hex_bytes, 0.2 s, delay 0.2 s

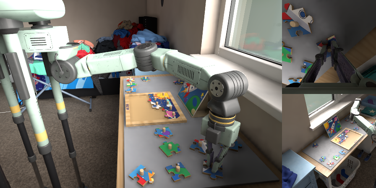R 206 415 420, 0 100 0, 69 0 -72, 10. Base. Camera 452, -1 41 91, 100 3 0

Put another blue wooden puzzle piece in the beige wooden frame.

80E7D86F480080182BF15800800800
